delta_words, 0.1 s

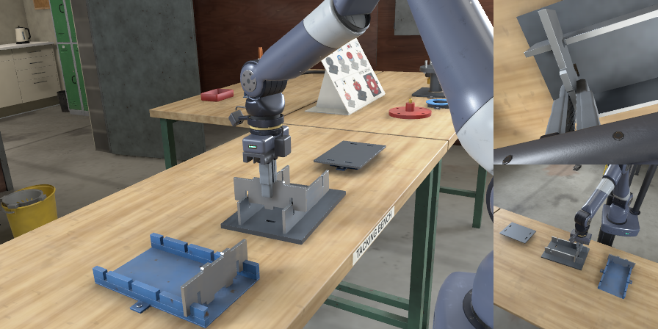R 24 360 888, 0 100 0, 49 0 87, 6. Base. Camera 440, -2 32 95, 100 6 0

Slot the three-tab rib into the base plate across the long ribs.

R down 10 close 6 B500500500
